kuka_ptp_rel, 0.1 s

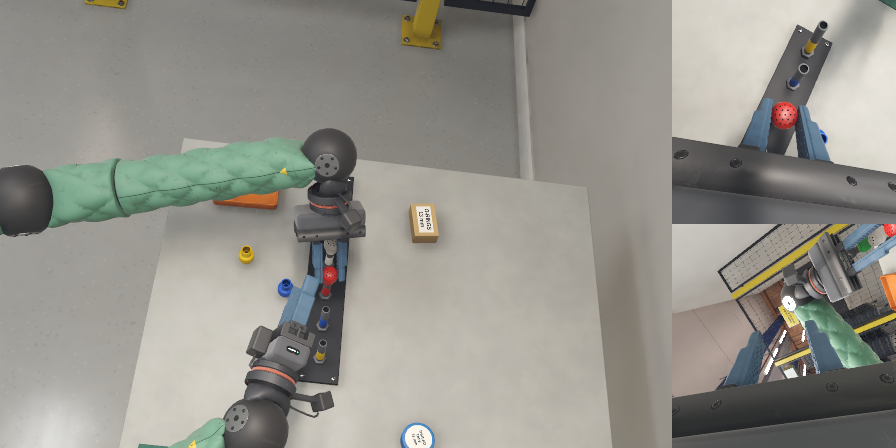R joints 44 -8 -19 77 -103 51 55, 962 216 265, 35 94 7, -26 17 -95, 46. L joints 58 23 -19 53 -115 100 -75, 1024 335 89, 5 -57 -82, -100 -9 0, 26. Torso joints 696. Camera 858 -326 1350, 12 51 -85, 99 -7 10

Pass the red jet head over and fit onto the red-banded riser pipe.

R: PTP_REL {A1 0.02, A2 -0.01, A3 0.00, A4 -0.05, A5 0.01, A6 0.00, A7 -0.02}
L: PTP_REL {A1 0.03, A2 -0.01, A3 -0.01, A4 -0.07, A5 0.00, A6 -0.01, A7 -0.03}
L: GRIP(46.1)
